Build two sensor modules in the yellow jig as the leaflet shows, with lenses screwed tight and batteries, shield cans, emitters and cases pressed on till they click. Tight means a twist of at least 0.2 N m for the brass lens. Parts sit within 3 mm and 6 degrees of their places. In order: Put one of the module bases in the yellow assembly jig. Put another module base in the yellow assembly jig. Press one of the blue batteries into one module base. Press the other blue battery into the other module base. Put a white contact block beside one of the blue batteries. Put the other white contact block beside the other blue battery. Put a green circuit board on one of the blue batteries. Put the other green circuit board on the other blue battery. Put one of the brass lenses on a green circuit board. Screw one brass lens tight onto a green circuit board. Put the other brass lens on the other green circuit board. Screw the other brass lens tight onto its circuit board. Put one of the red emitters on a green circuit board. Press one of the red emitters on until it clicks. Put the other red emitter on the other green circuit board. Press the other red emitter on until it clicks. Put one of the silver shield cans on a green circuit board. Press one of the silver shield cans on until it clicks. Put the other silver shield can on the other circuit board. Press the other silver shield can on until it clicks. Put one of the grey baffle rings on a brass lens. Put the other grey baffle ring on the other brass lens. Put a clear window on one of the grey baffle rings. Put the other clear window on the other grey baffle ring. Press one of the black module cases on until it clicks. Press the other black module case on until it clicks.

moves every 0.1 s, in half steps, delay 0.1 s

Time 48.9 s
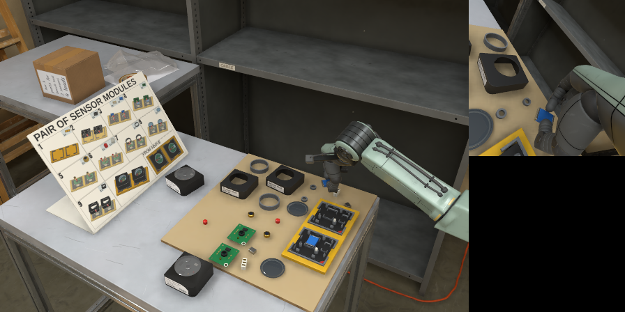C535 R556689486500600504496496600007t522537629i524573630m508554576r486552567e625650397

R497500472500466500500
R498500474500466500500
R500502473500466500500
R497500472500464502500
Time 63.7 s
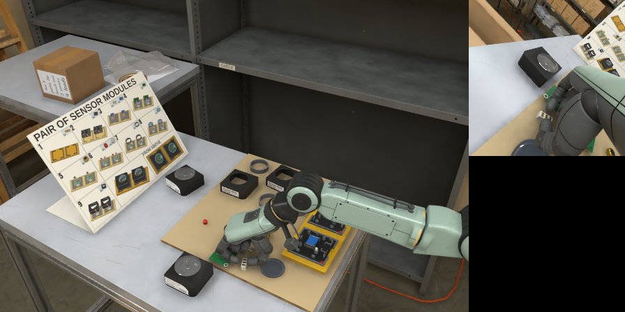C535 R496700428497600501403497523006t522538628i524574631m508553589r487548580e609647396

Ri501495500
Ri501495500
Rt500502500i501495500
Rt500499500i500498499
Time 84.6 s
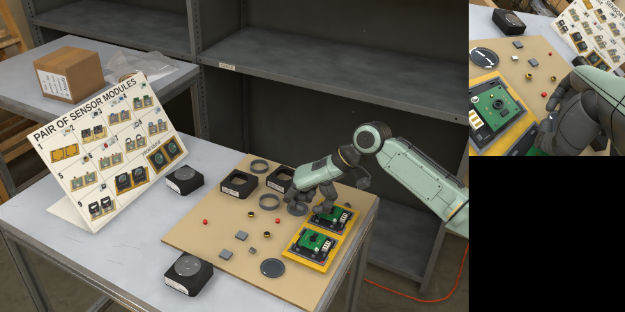C535 R536691461499600501402499519007t522538629i524575631m508552588r487548579e625650398

R420500476500468500500
R421502478500468500500
R431512480500472500500
R447520484500478500500
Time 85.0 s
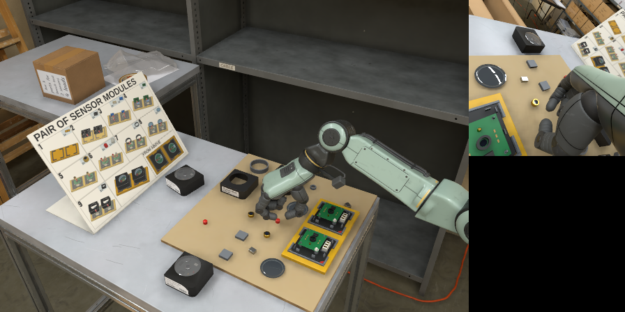C535 R518691456500600500400500494007t522538629i524575631m508553589r487549579e612646407

R471520491498488500500
R489516497499496502500
hold
hold
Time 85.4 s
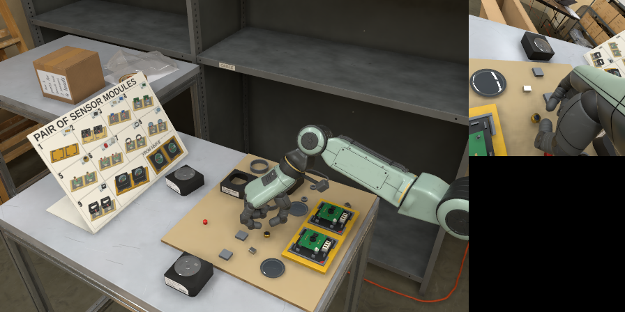C535 R510696453500600500402500483007t522538629i524575631m508553589r487549579e606644410

R500500502
hold
hold
hold
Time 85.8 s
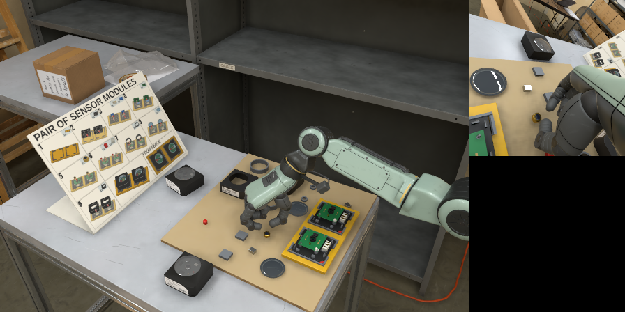C535 R510696454500600500401500483007t522538629i524575631m508553589r487549579e606644410

R502504491t500498500i500502500
R502510483
R501514487
R501516496
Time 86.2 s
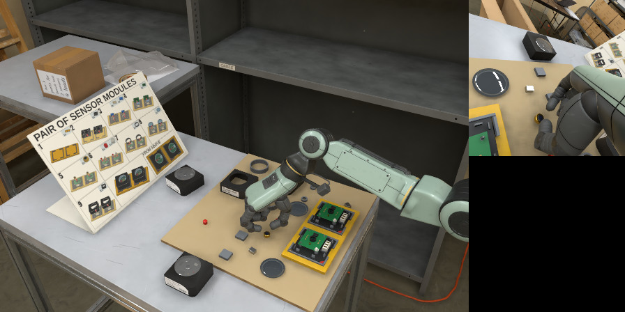C535 R511697452500600500401500483009t522536628i524576631m508553589r487549579e607645409

R500516500
R500514500
hold
hold
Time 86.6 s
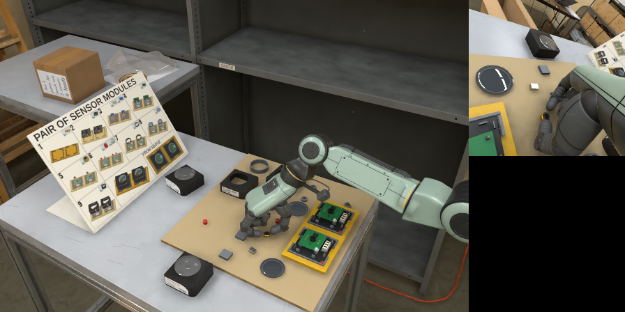C535 R511700451500600500401500483010t522536628i524577631m508553589r487549579e608645409

R500500500
hold
Rt500501500i500498500
Rt500505500i500495500
Ri500495500
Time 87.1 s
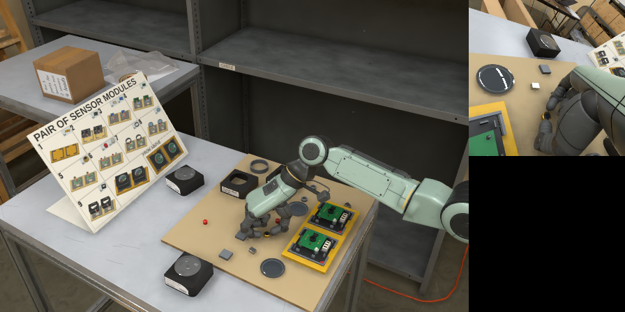C535 R511701451500600500401500483010t522536628i524576631m508553589r487549579e608645409

Ri501494500
Ri501494499
Rt500498500i500498499
Rt501502498i501496497m500500498r500500498
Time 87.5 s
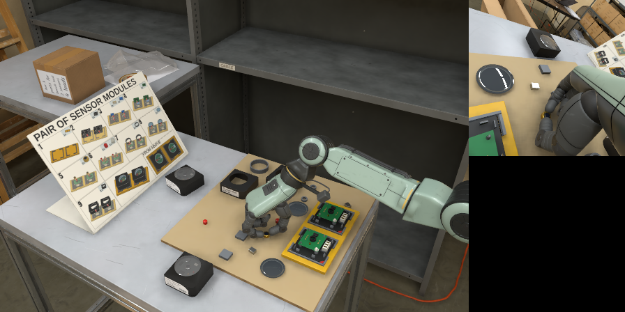C535 R511701451500600500401500483003t522540629i524570631m508553589r487549579e608645409

Rt501507496i501493496m500500496r500500496
Rt501509495i501493496
Rt501510496i502491496m500500496r500500496
Rt501507498i501493498m500500496r500500497
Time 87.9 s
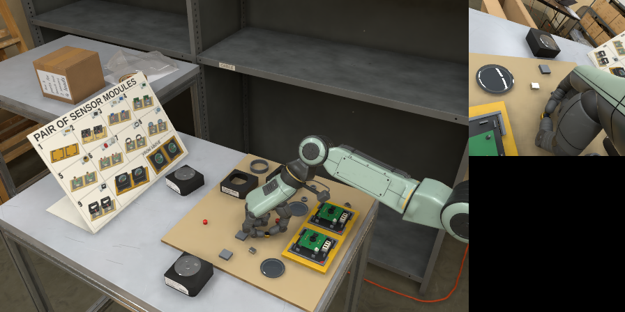C535 R511701451500600500401500483002t522540628i524569630m508553586r487549576e608645409

Rt501504499i501496499m500500496r500500497
Rm500500496r500501497
Rm500500496r500501497
R500500500r500501497
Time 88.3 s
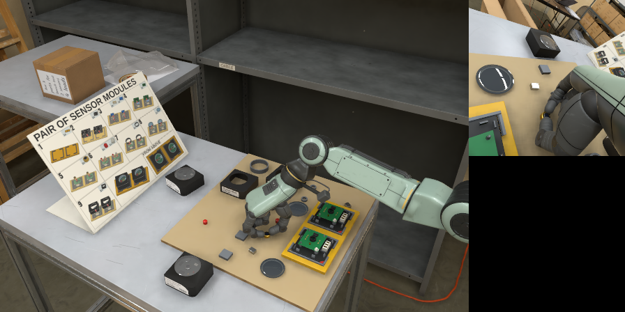C535 R511700451500600500401500483002t522540628i525569631m508553581r487549572e608645409

R500492500m500500497r500501497
R502482500
R509466502500496500500t500505498i500495497m500501498r500501498
R516454506500490500500
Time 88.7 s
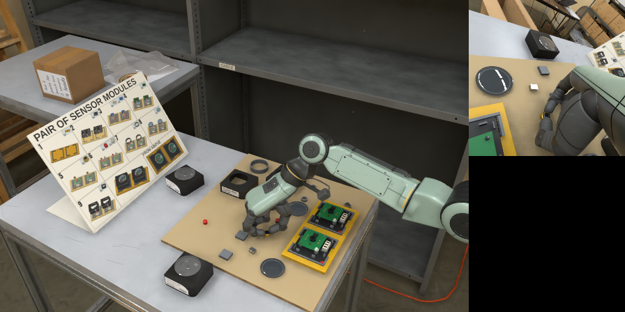C535 R511699451500600500401500483002t523540628i525569631m508553577r487550568e608645409

R532458513500482500500i501494497r500501499
R550470519500474500500t501507498i501493497
R561484520500468498500t501508497i501492496
R563494522500466498500t501509496
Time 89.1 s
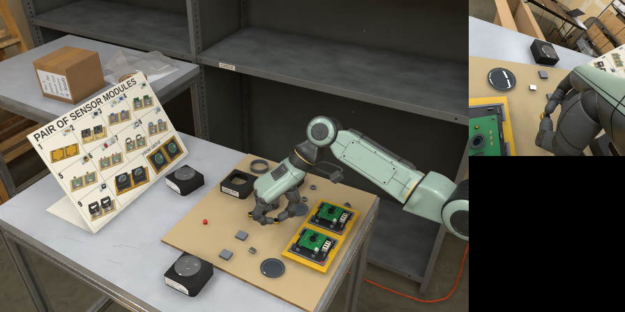C535 R518690454499600501405499470002t522540628i524569631m508554576r487551567e609645410

R563500524500466498500t501510496i502490495
R563502524498466499500t501511495i502489494
R565502521498464499500
R565500521500464498500t502511495
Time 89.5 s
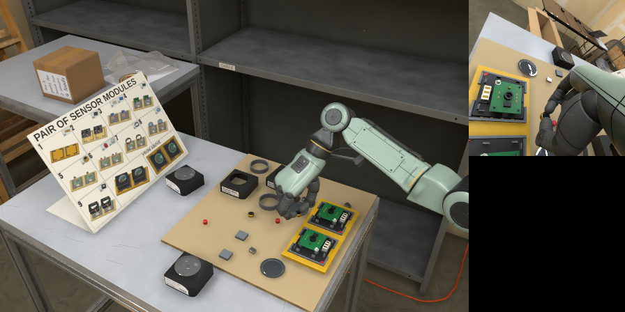C535 R532689458499600500415499447002t522540629i524569631m508554576r487552567e611644415

R565500523500466498500
R563500524500468498500
R554502518500472498500
R540504513499476496500
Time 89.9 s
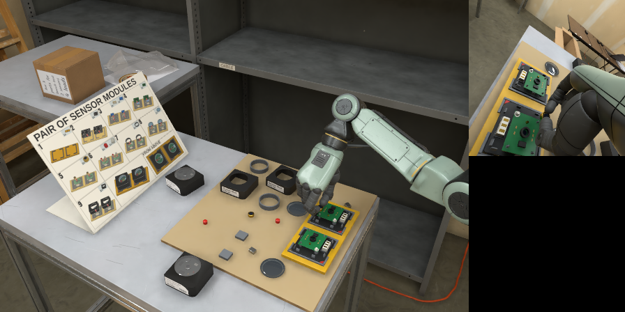C535 R548689464499600500434499425002t522540629i524569631m508554576r487552567e613643420

R525508508499486496500
R509510504500494498500
R502506501t501509496i502491495
Rt501506497i501494497
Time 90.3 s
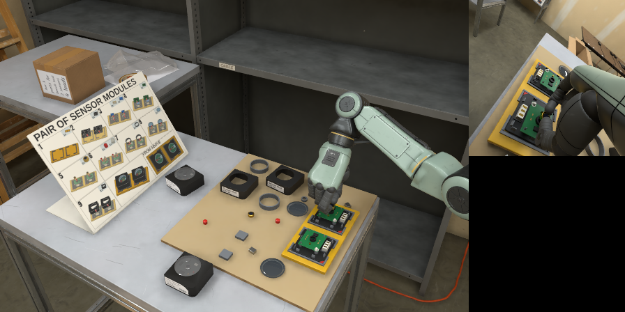C535 R552691465500600500441500419002t522540629i524569631m508554576r487552567e613642421

Rt501505498i501495497
hold
R500500500
R500504500
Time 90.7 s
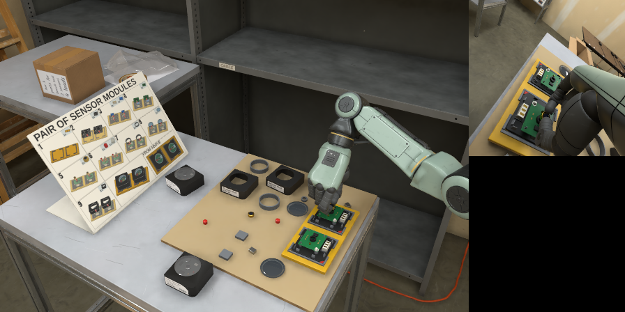C535 R552691465500600500441500419002t523540629i524569631m508554576r487552567e613642422

R500506500
R502508500
R502510500
R500508500
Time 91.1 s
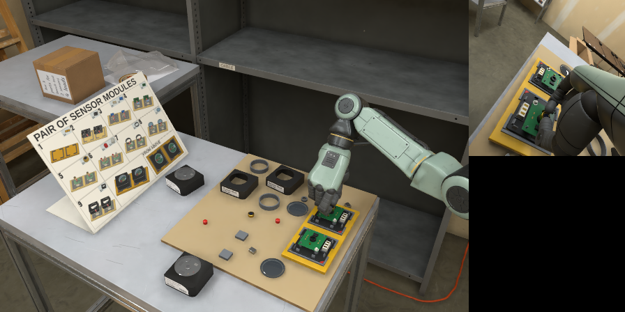C535 R553692465500600500441500419002t523540629i524569631m508554576r487552567e613642422

Rt501506498i501493497
Rt501507498
Rt501508497i502491496
R500506500500502500500t501510496i502490495
R500506500500508500500i502489495
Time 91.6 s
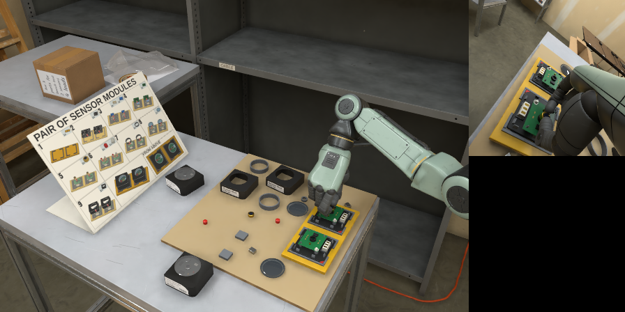C535 R553692465500600500441500419002t523540628i524569631m508554576r487552567e613642422

R500504500500516500500
R500506500500530500500
R500506502500542500500t502511495
R502506501500558500500
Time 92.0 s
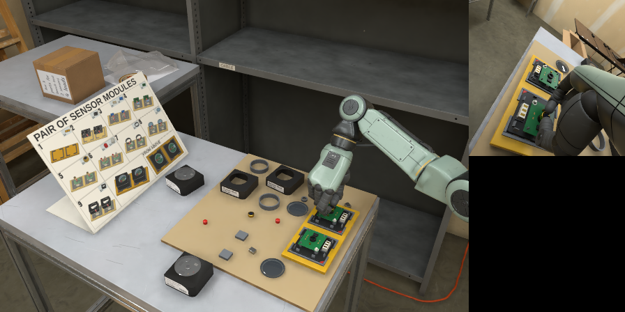C535 R553692465500600500428500431002t522540628i524569631m508554576r487552567e617645417

R502506501500572500500
R502506500500578500500
R502506500500578500500
R502506500500578502500
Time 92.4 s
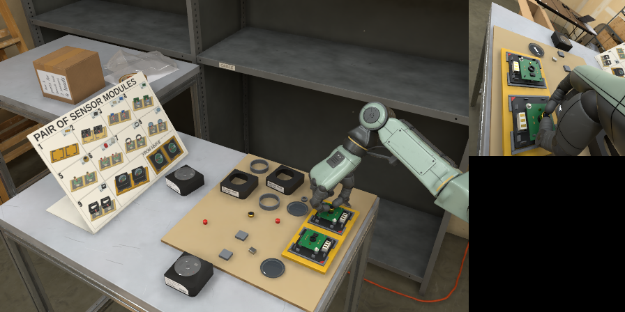C535 R553692466501600500404501470002t522540628i524569631m508554576r487552567e624648407

R504506499502576501500
R504506499502572500500
R501506498500566500500
R501506498500562500500
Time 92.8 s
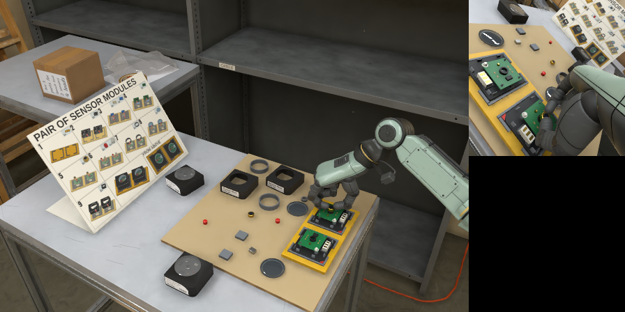C535 R554692466500600500406500533002t522540628i524569631m508554576r487552567e633651391

R501506498502560500500
R501506498502558500500
R501506498502558500500
R501506498500558500500
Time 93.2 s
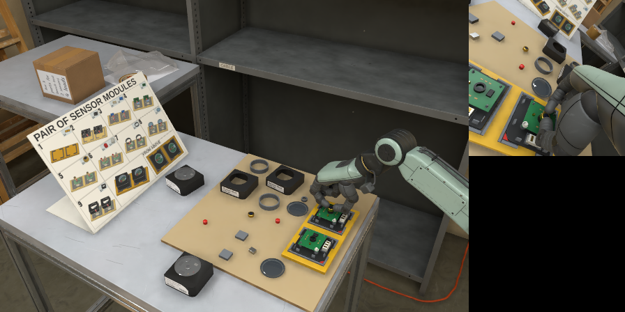C535 R554692466500600500426500567002t522540628i524569631m508554576r487552567e636652387

R501506498500558500500
R501506498500558498500
R501506498500558498500
R501506498500562498500
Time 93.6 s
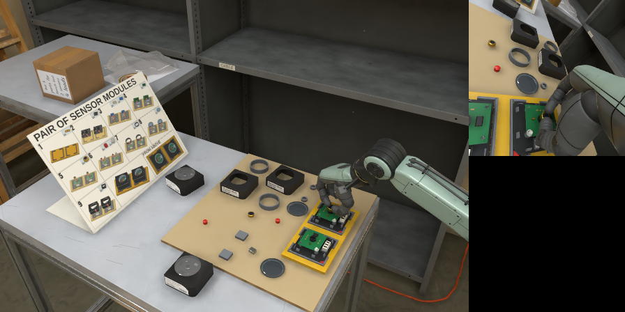C535 R554692466500600500462500593002t522540628i524569631m508554576r487552567e636652386

R501506498500568498500
R499506496500572498500
R499506496500574498500
R500506498500576498500
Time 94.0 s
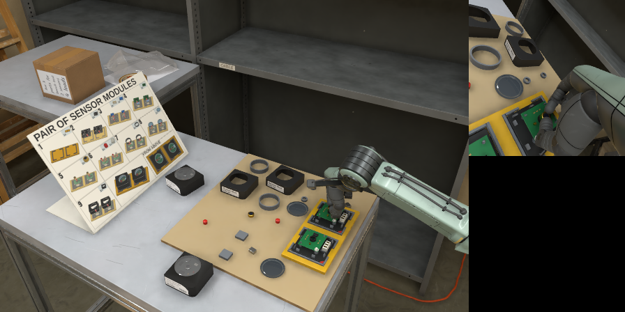C535 R555692465499600500512500599002t522540628i524569631m508554576r487552567e628651391

R500506498500578498500
R500506498500570498500
R500504498500554498500
R500504500498534499500
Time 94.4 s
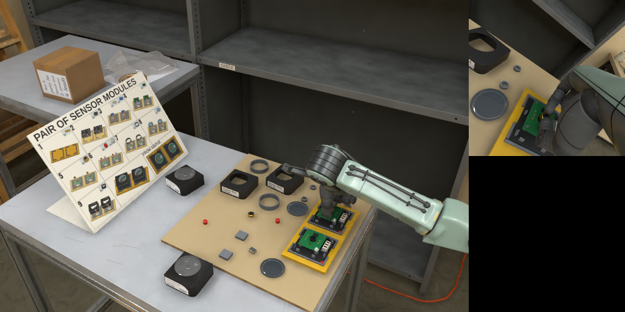C535 R555692464499600501563500578002t522540628i524569631m508554576r487552567e614648398

R500504500498516499500
hold
hold
Rt502508497i502491496
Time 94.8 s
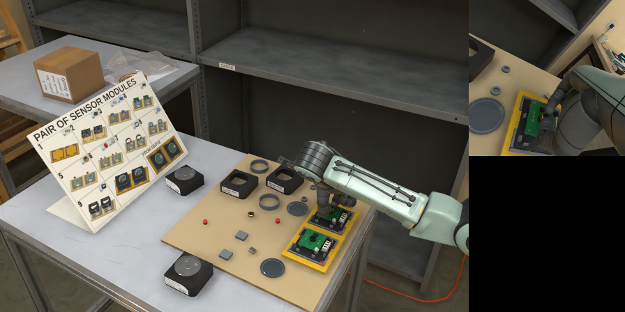C535 R555692464500600501575500567002t522540628i524569631m508554576r487552567e610647400

R500506500500496500500t501503499i501497499
R500506500500482500500t500499500i499500500
R500504502500466498500i500501500
R500504502500446498500i500501500
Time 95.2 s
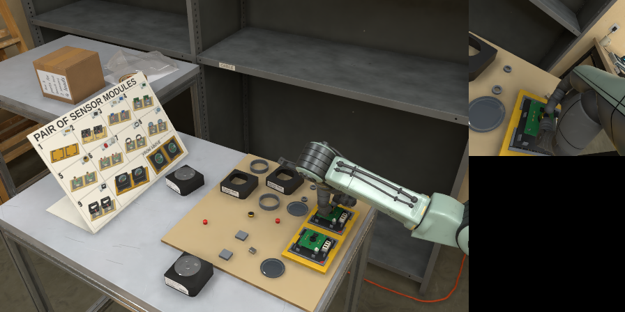C535 R555693464500600501570500571002t523540628i524569631m508554576r487552567e611648399

R500504502500430500500t500498500i500501500
R502502501500424502500t500497500i500503499
R502500501500422502500t500494500i499507499m500499503r500499503
R500500502500426502500m500499508r500497507
